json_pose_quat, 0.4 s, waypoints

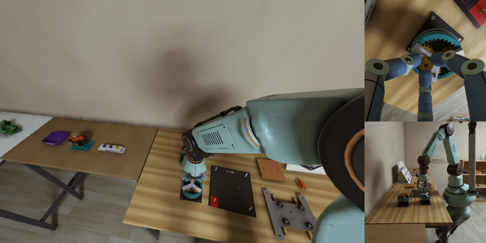R 319 162 107, 0 0 -100, -100 2 0, 15, tips 0 -14 146, 14 8 146, -14 8 146. Base. Camera 59 210 669, 74 0 -68, 0 -100 0
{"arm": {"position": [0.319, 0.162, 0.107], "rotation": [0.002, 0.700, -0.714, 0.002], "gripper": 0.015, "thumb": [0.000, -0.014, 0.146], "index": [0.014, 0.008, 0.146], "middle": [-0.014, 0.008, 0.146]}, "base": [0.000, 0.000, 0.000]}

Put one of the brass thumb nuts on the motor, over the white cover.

{"arm": {"position": [0.320, 0.162, 0.101], "gripper": 0.000, "thumb": [0.000, -0.008, 0.144], "index": [0.006, 0.005, 0.143], "middle": [-0.006, 0.002, 0.142]}}
